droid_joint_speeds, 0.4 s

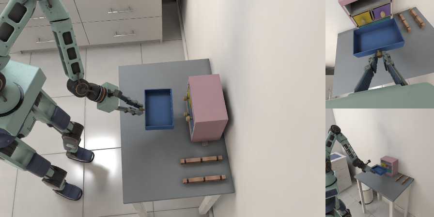R joints -65 53 -47 140 -24 -50 50, 488 161 924, 65 23 -72, 33 -94 0, 19. Torso joints 439. Base. Camera 759 -351 2073, -13 42 -90, 96 28 -1

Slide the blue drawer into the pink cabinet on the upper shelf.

[0.11, -0.30, -0.13, -0.30, -0.50, 0.38, 0.16, 0.92, 0.001, 0.000, 0.000, 0.000]
